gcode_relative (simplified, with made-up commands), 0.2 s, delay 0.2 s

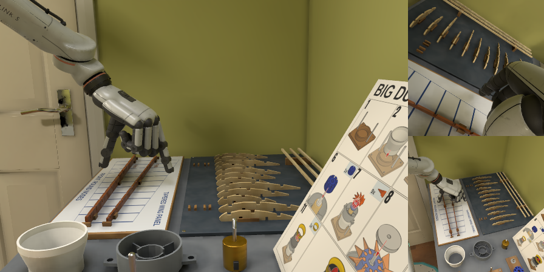R 502 239 56, -6 6 -100, 95 -29 -7, 99, tips 22 -16 175, 22 147 177, 9 62 105, -14 57 94, -30 55 84. Base. Camera 535 -631 288, 15 97 -19, 99 -16 -3

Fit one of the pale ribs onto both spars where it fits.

G91 G1 X22.6 Y-4.8 Z2.8 A0.3 B-0.7 C4.9 S73.8
M100 (thumb) 0.1 6.9 0.4
M100 (index) 0.0 -6.4 0.5
